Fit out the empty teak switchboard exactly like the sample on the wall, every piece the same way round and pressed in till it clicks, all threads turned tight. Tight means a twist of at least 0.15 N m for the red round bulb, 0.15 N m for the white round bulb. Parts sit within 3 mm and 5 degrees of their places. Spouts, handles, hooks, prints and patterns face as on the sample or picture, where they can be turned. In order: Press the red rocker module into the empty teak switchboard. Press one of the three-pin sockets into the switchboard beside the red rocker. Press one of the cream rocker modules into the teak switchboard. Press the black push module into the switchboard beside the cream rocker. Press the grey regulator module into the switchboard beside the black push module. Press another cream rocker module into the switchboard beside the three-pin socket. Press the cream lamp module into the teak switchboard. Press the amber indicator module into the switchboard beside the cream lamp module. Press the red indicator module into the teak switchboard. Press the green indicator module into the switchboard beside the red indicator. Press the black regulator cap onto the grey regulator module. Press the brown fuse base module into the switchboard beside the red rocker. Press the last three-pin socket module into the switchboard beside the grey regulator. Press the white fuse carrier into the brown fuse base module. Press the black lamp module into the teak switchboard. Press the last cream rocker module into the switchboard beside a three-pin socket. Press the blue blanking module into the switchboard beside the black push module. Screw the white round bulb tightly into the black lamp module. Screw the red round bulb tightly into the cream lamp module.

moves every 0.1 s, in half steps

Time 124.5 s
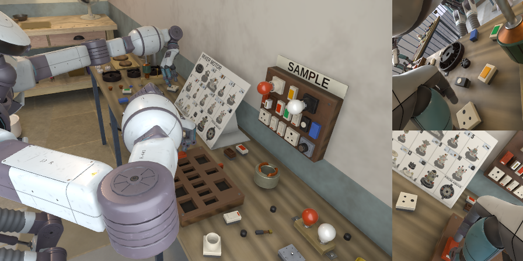C533 R492652454500600500589500546001t522542652i524573654m509555592e483588326 L472657616528595489535500594035t521481653i522404655m508446593e386608577

Rt500499500i500501500
hold
hold
hold
R499502502
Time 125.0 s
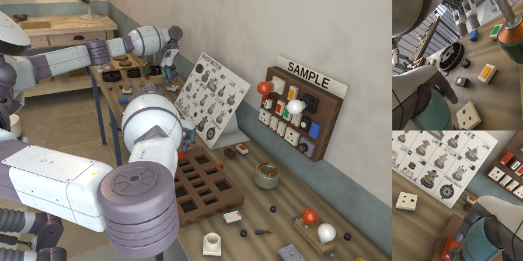C533 R492652454500600500589500546004t521540653i524576655m509554593e483588326 L472657616528595489535500594035t521481653i522404655m508446593e386608577

R499504502
R500510500
R500516500
R500522500
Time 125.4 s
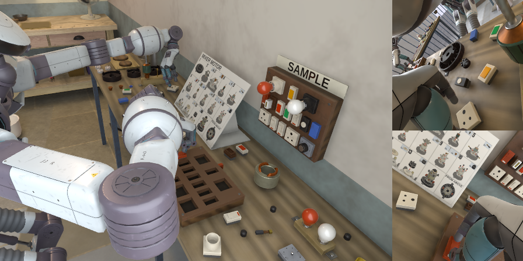C533 R492653454500600500589500546005t521540653i524575654m509554593e483588326 L472657616528595489535500594035t521481653i522404655m508446593e386608577

R498528499
R499536497t500505499i500496499m500500498
R501542498m500500496
R501544498t501505499
